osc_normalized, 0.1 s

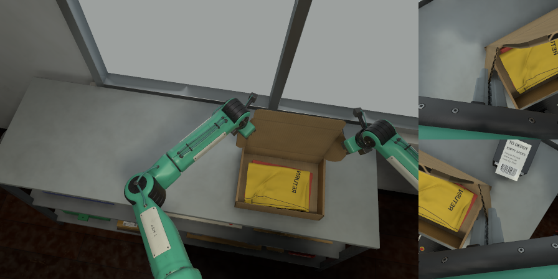R 724 -182 291, 25 14 -96, 58 -81 3, 2. L 730 198 289, 24 -16 -96, -62 -78 -3, 2. Base. Camera 87 224 1457, 45 7 -89, 15 -99 0

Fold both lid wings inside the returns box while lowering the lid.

[-0.020, 0.023, -0.003, 0.014, -0.010, -0.154, 1.00, -0.023, -0.020, -0.003, -0.013, -0.011, 0.147, 1.00, 0.000, 0.000, 0.000]
